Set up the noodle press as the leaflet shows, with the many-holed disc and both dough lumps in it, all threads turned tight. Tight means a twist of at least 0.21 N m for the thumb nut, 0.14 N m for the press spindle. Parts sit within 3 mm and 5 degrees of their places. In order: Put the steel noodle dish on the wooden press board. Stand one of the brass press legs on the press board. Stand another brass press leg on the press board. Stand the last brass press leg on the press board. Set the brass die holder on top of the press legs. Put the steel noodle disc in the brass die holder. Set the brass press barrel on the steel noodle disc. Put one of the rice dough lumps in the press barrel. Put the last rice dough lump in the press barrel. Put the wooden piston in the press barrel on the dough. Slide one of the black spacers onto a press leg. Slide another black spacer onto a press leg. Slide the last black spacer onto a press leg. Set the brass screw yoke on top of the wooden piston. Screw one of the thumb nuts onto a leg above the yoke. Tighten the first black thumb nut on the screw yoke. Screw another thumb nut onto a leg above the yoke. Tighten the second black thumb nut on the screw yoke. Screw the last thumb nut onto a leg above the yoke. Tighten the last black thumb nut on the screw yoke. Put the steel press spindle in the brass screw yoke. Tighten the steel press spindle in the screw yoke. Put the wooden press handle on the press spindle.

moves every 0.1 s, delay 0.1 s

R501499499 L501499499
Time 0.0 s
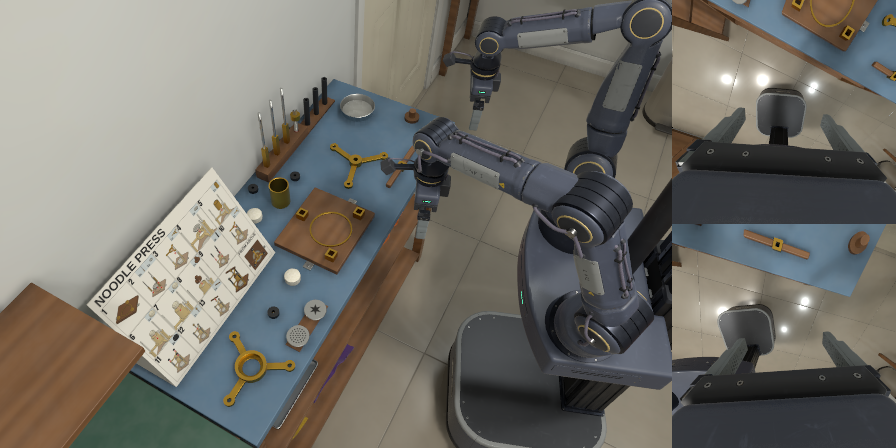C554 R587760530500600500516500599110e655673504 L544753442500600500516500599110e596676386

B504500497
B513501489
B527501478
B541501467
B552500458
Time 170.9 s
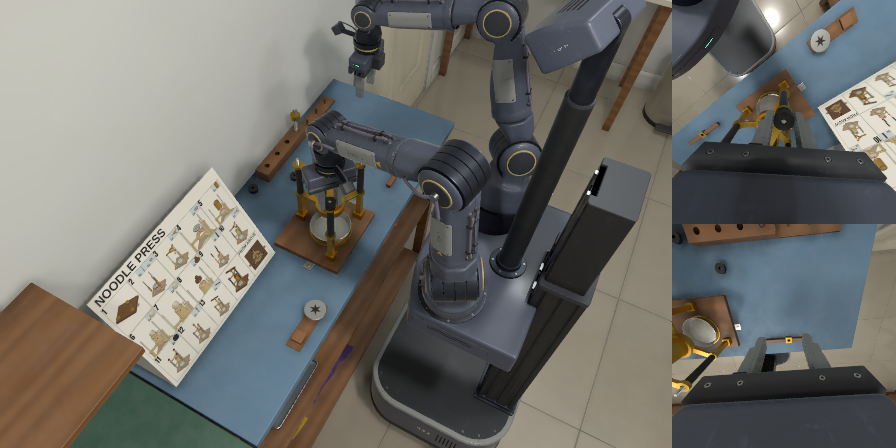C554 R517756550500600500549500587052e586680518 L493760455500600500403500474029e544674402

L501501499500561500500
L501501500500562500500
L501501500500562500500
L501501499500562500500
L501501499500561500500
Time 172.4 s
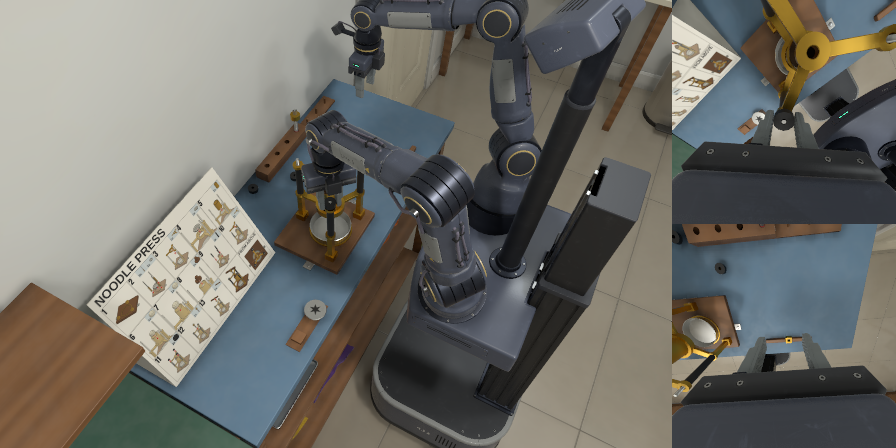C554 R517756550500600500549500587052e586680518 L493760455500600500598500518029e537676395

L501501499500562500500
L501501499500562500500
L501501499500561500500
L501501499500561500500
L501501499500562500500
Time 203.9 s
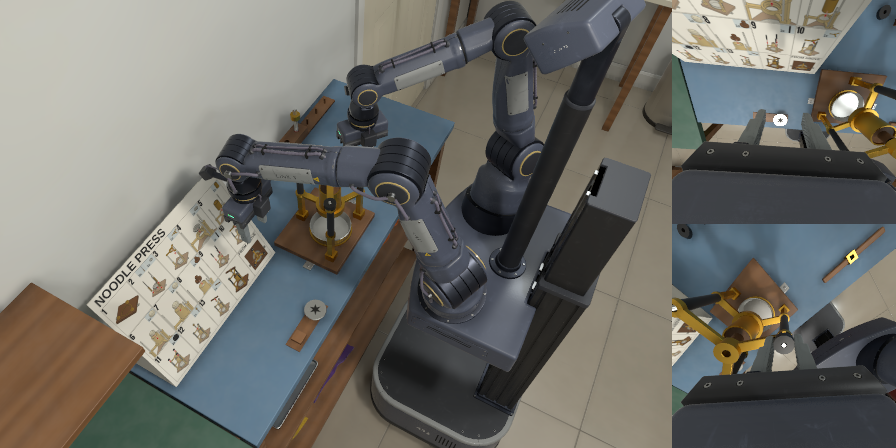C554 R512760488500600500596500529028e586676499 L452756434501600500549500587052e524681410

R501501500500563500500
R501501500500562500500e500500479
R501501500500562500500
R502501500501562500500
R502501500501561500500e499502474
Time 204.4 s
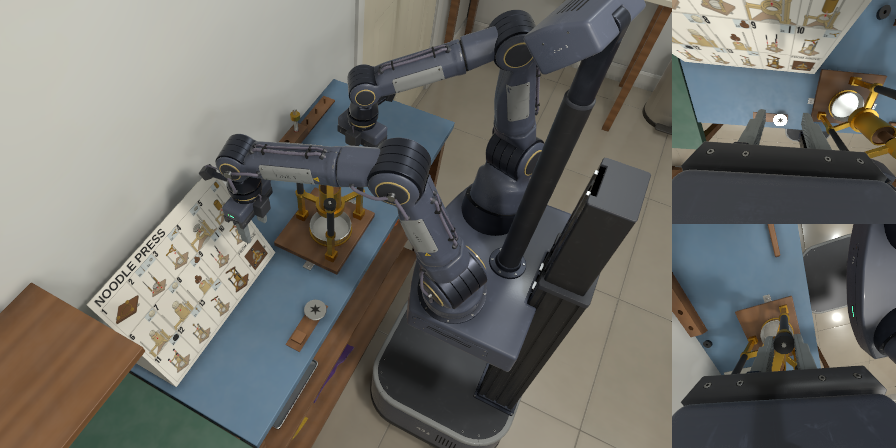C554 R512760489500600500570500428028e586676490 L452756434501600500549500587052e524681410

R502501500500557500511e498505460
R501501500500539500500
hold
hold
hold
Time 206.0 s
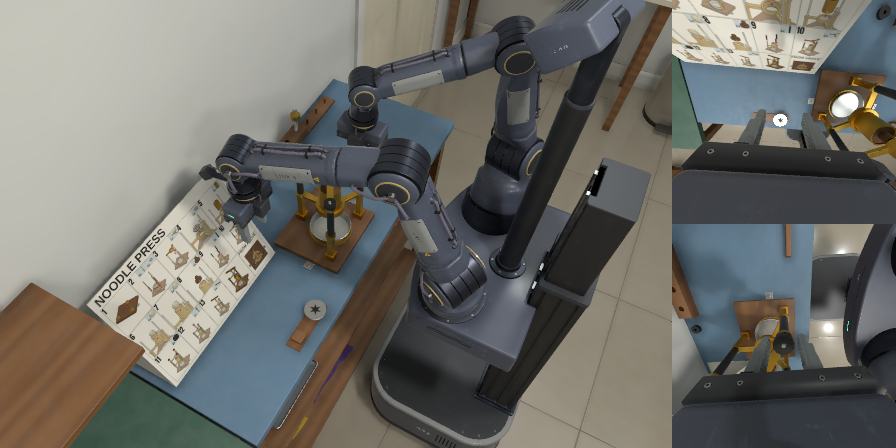C554 R512760489500600501593500464039e586676488 L452756434501600500549500587052e524680410

R501499500500440500500
R501500500500438500500
R501500500500439500500
R501499500499438500500
R501499500499439500500
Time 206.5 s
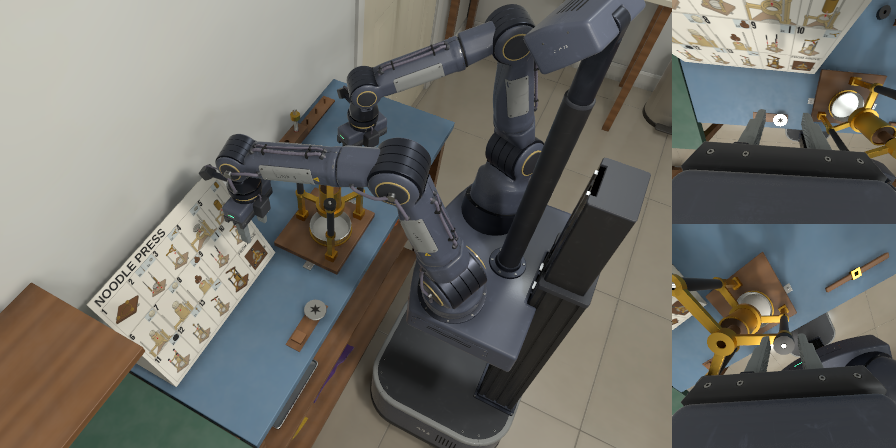C554 R512760489500600500569500573039e586676499 L452756434501600500549500587052e524680410

R501500500500439500500
R502500500500439500500
R502499500500438500500
R501499500500439500500
R501499500500440500500
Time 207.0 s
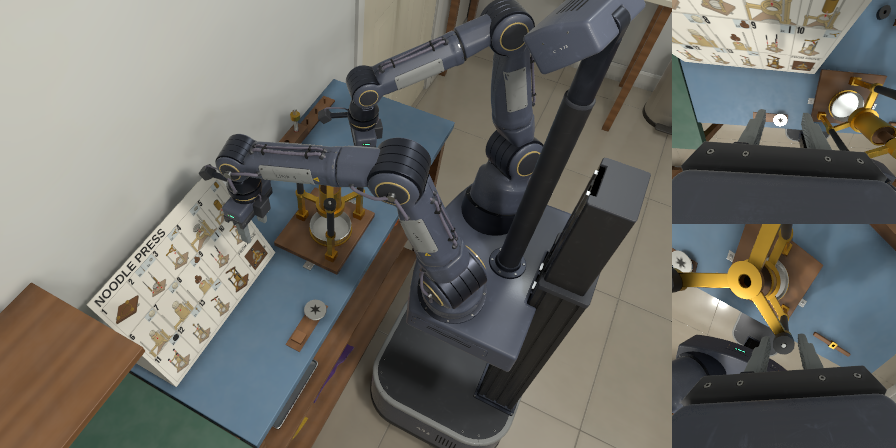C554 R512760488500600500477500597039e585677505 L452756434501600500549500587052e524680410

R501500500500439500500e498502509
R501500500500438500500
R501500500500438500500
R501499500500438500500
R502499500499438500500
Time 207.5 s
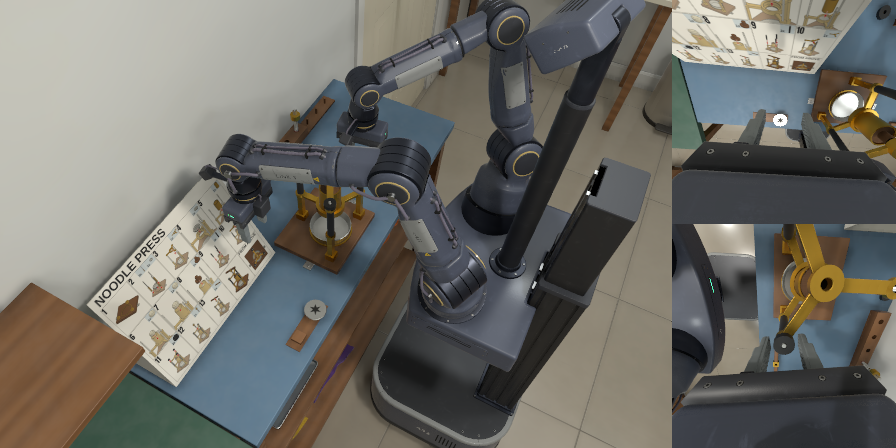C554 R512760488500600500404500526039e584678510 L452756434501600500549500587052e524680410

R502499500500439500500
R501500500500438500500
R501500500500439500500
R501500500500439500500e497503508
R501499500500438500500
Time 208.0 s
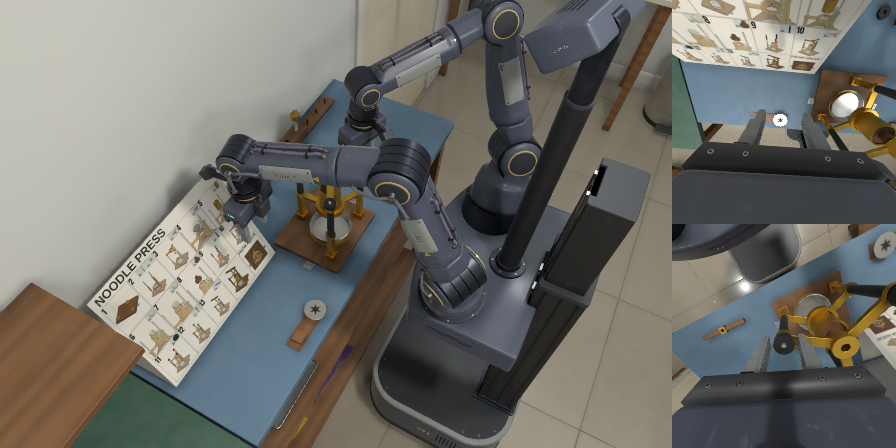C554 R512760488501600500432501427039e582680516 L452756434501600500549500587052e524680410

R501499500500439500500
R501499500499444500461
R502500500499463500500
hold
hold
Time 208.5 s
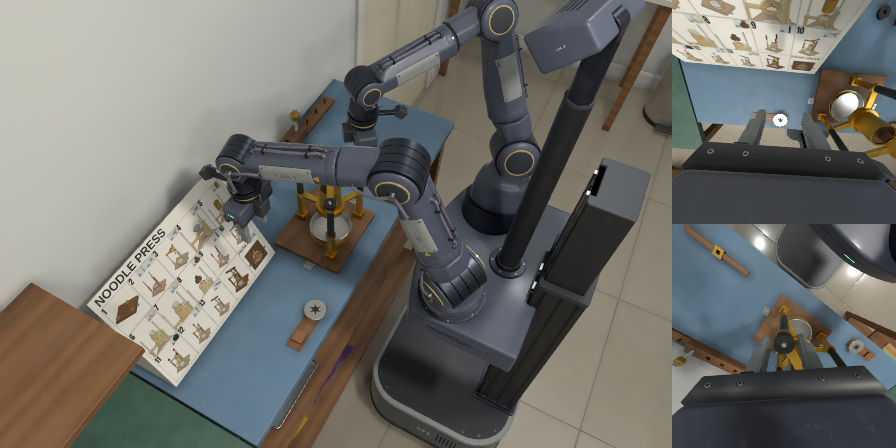C554 R512760489500600500522500402039e581682521 L452756435501600500549500587052e524680410

hold
hold
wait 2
R501499500500524500500
R501499500500548500500
R501499500501561500500
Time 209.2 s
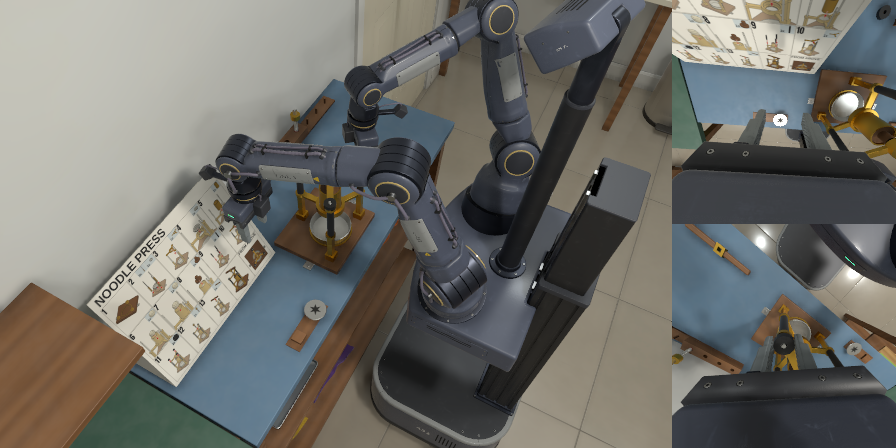C554 R512760489500600500513500401029e581682520 L452756435501600500549500587052e524680410

R501499500501562500500
R501499500500561500500
R501499500500561500500
R501499500501561500500e503496486
R501499500501562500500
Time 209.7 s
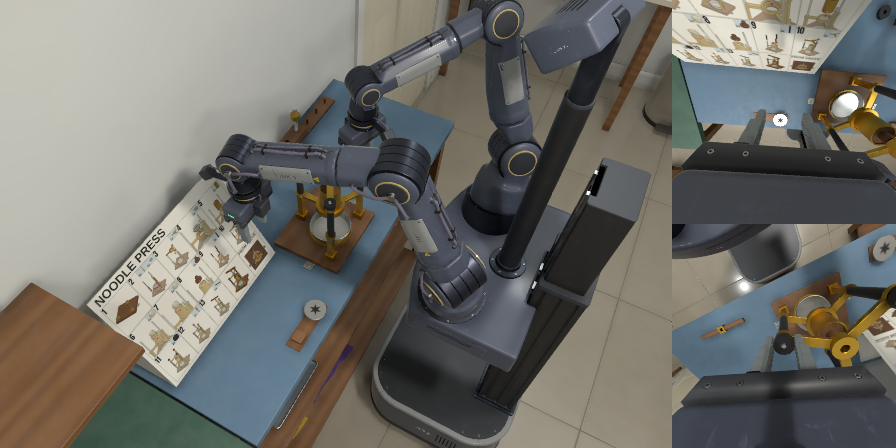C554 R512760488500600500419500441029e583680515 L452756434501600500549500587052e524680410

R501499501500562500500
R501499501500560500500
R501499500500560500500
R502499500501561500500
R502499500500561500500
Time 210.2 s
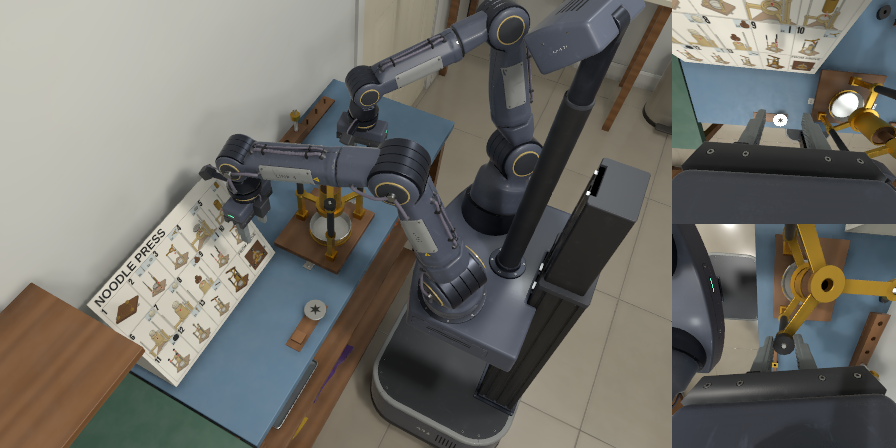C554 R512760488500600499411500545029e584678509 L452756434501600500549500587052e524681410

R501499500500561500500
R501499500500561500500
R501499500500561500500e501497485
R502499500500560500500
R502499500500561500500
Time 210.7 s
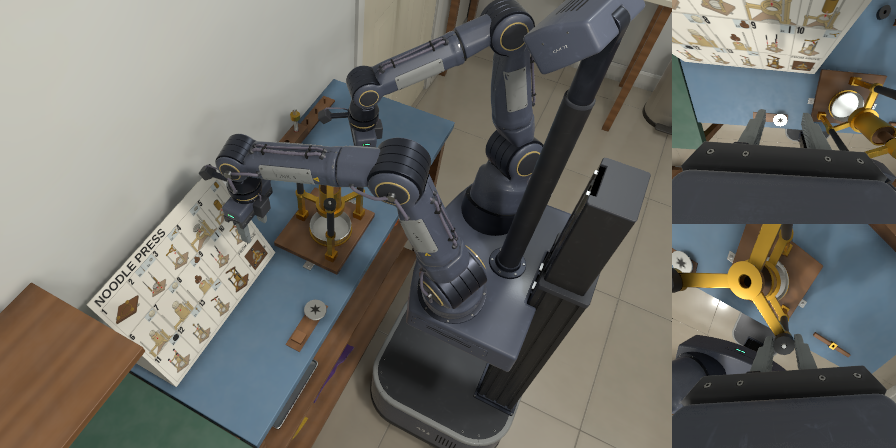C554 R512761488500600500498500600029e585677503 L452756435501600500549500587052e524681410

R501499500500562500500
R501499500500562500500
R501499500500561500500
R501499500500560500500
R501499500500562500500e501500481
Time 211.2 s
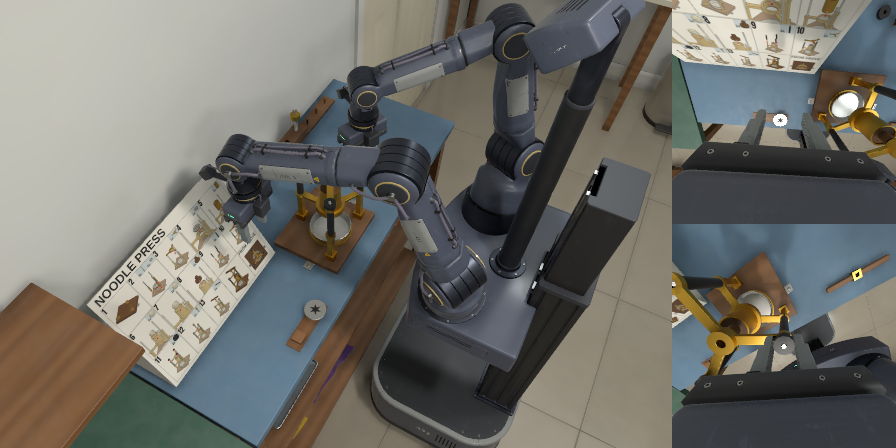C554 R512761489500600500587500549029e586676496 L452756434501600500549500587052e524680410

R501499500500562500500
R501499500500562500500
R501499500500561500500
R502499500500561500500
R502499500500562500500
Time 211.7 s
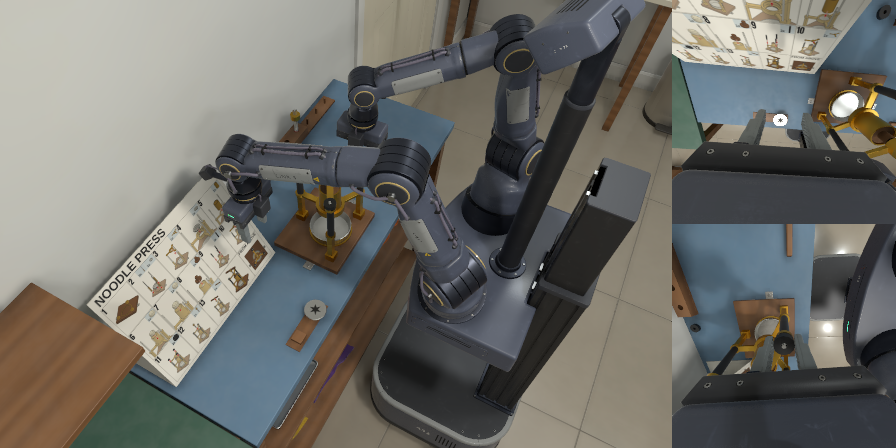C554 R512761489500600500584500446029e586676487 L452756434501600500549500587052e524681410

R502499500500561500500e498504472
R501500500500558500510e496509458
R501499500500537500500
R501499500501514500500
hold
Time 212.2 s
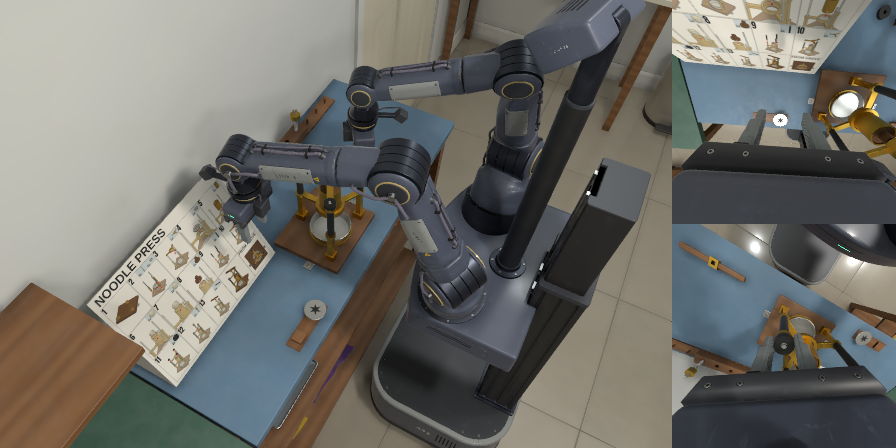C554 R512761488500600500502500400030e585679472 L452756434501600500549500587052e524680410

R502500501500500500500
hold
hold
hold
R501499500500476500500
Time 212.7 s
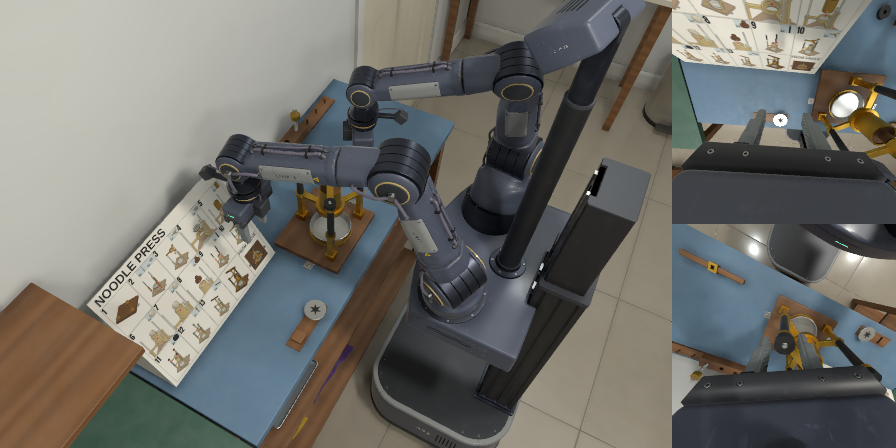C554 R512761489500600500500500400039e585679472 L452756434501600500549500587052e524680410

R501499500500452500500
R501499501500439500500
R501500500500438500500e501496523
R502500500500439500500
R502499500500438500500
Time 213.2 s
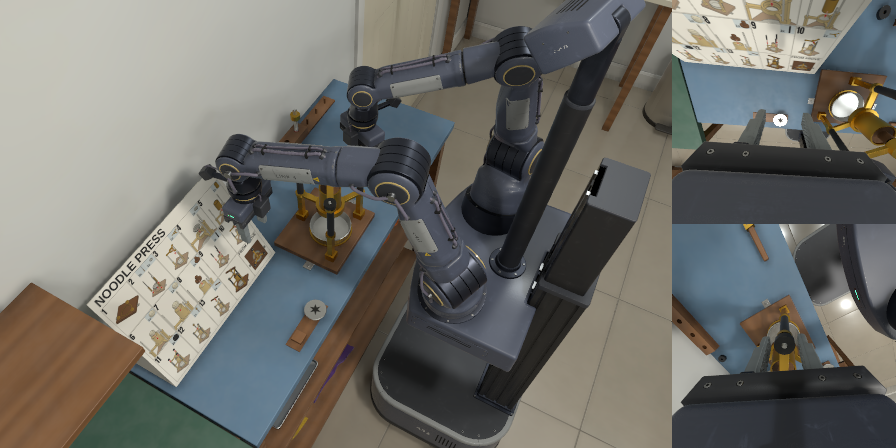C554 R512761489500600500569500427039e586677481 L452756434501600500549500587052e524681410

R501499501499438500500
R501499500499439500500
R501499500500440500500
R501500500500439500500
R501500500500440500500e498500514
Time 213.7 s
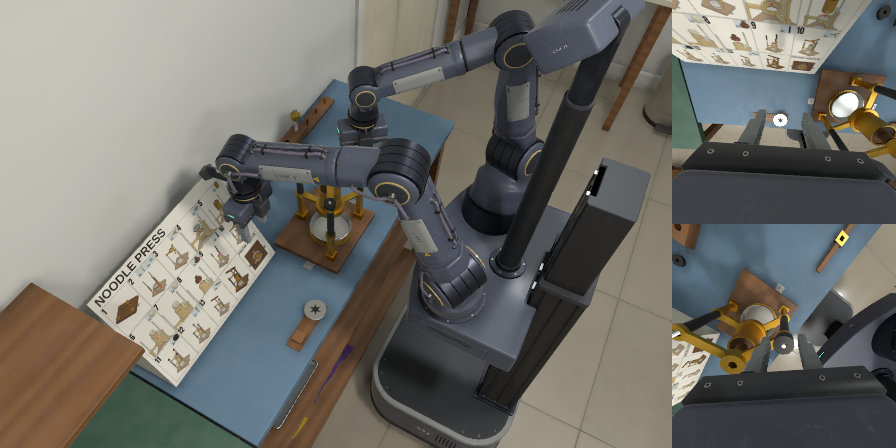C554 R512761488500600500596500528039e586676492 L452756434501600500549500587052e524681410

R501499500500438500500
R502499500500438500500
R502499500499440500500
R501500500500439500500
R501500500500439500500
